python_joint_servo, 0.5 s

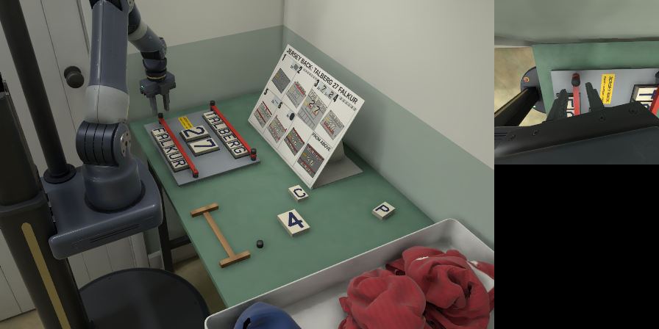R joints -54 37 94 0 48 -51, 311 349 75, 0 0 -100, 97 25 0, 36. Torso joints 480. Base. Camera -65 -1043 925, 36 71 -61, 89 -45 0
arm.servo_j([-0.944, 0.649, 1.645, 0.008, 0.846, -0.884])
arm.gripper.move(0.036)
torso.move(0.480)
base.move(0.000, 0.000, 0.000)

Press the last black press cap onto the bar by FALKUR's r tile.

arm.servo_j([-0.720, 0.485, 1.927, 0.008, 0.730, -1.109])
